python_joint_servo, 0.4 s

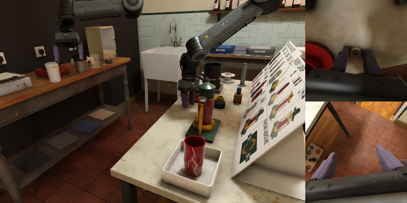R joints 29 -1 57 77 67 -101 22, 455 -474 251, 44 37 -82, 64 -77 0, 94. L joints 32 11 -101 68 -42 -43 18, 230 24 20, 0 0 -100, 90 -44 0, 38. Torso joints 771. Base. Camera 1062 279 415, -80 -44 -40, -46 89 -4
right.servo_j([0.506, -0.025, 0.986, 1.346, 1.162, -1.764, 0.376])
right.gripper.move(0.094)
left.servo_j([0.558, 0.186, -1.770, 1.191, -0.727, -0.750, 0.306])
left.gripper.move(0.038)
torso.move(0.771)
base.move(0.000, 0.000, 0.000)

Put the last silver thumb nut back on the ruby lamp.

left.servo_j([0.556, 0.184, -1.774, 1.181, -0.717, -0.743, 0.299])
left.gripper.move(0.020)
